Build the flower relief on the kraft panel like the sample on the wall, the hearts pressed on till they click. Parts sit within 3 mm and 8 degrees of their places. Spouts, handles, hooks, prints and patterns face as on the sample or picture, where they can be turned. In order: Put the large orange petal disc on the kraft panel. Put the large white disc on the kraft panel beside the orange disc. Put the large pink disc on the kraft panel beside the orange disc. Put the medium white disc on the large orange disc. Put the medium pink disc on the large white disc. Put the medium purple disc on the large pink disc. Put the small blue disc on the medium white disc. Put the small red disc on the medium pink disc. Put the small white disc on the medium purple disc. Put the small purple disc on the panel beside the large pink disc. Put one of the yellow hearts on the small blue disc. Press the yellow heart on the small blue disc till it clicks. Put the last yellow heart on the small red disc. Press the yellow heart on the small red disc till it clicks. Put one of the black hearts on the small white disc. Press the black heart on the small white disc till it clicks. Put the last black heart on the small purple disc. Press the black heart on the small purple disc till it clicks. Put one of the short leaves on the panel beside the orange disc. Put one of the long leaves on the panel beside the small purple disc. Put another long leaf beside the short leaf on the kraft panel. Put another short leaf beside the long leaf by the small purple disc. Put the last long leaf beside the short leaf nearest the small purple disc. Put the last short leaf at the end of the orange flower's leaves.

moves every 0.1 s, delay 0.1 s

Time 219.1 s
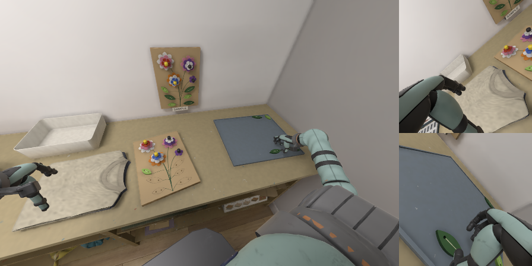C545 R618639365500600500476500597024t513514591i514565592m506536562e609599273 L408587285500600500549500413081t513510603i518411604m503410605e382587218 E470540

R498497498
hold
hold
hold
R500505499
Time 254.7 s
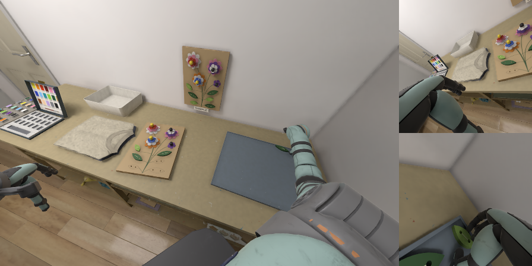C545 R646648360500600500600500491022t513516591i514563592m506536562e596603291 L408587285500600500549500413081t513510603i518411604m503410605e382588218 E470540

R497500499
R499499499
R499499499500501500500
Rt501503499i500497500
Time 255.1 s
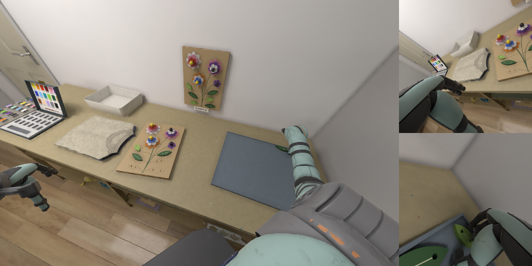C545 R645649360500600500600500491022t513516591i514563592m506536562e596604291 L408587285500600500549500413081t513510603i518411604m503410605e382588218 E470540

Rt501505499i500495500
hold
Ri501495500
Rt500502500i500495500
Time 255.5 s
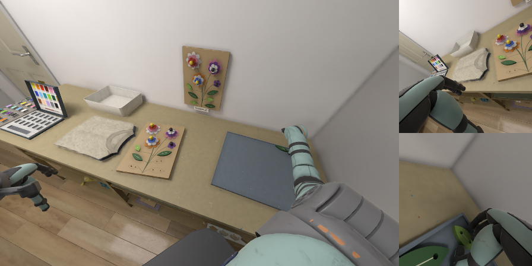C545 R644649360500600500600500491016t514519590i514559591m506536562e595604291 L408587285500600500549500413081t513510603i518411604m503410605e382588218 E470540

Ri500495500
Ri500500501
Ri500499499
Rt501503499i501497499m500500497
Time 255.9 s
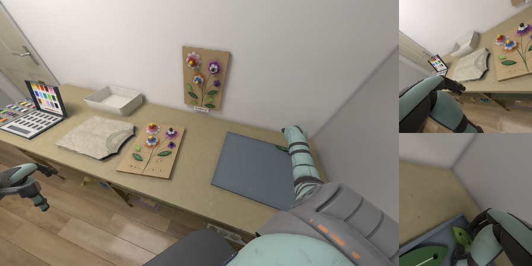C545 R644649360500600500600500491013t514521590i514556592m506536562e595604291 L408587285500600500549500413081t513510603i518411604m503410605e382588218 E470540

hold
Rt501504499i501495499
R500497499t500504499m500500497
R500496499i501495499
R500491499m500500497
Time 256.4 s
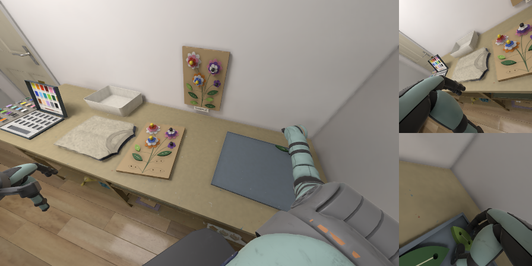C545 R644649360500600500600500491011t515522590i515555591m506537559e595604291 L408587285500600500549500413081t513510603i518411604m503410605e382588218 E470540

R500484499m500500497
R500473498
R499463498
R495459498i500494498m500501498
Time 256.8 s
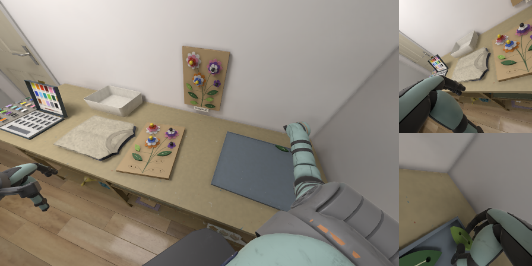C545 R644642360500600500600500491011t514522591i515555592m506537555e596603291 L408587285500600500549500413081t513510603i518411604m503410605e382588218 E470540

R491460498e497499505
R487474497
R485489497500500500500
R489496498
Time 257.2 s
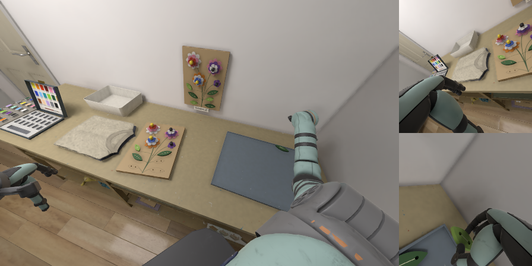C545 R641627359500600500600500491012t514522591i514555592m506538553e594604293 L408587285500600500549500413081t513510603i518411604m503410605e382587218 E470540

R496498498
hold
hold
hold
B502503498
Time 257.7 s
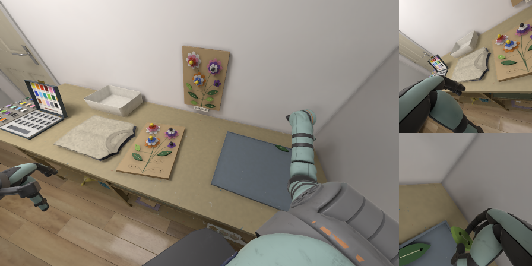C545 R638627359500600500600500491012t514522591i514555592m506538553e592605293 L408587285500600500549500413081t513510603i518411604m503410605e382587218 E470540

B504508496
B507514492
B511520489
B514526486
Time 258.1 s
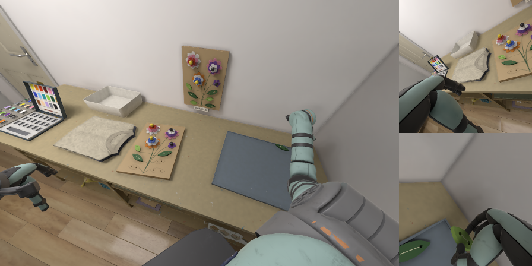C545 R637627359500600500600500491012t514522591i514555592m506538553e590605293 L408587285500600500549500413081t513510603i518411604m503410605e380588218 E470540

B517532483
B520536481
B522540478
B524545475
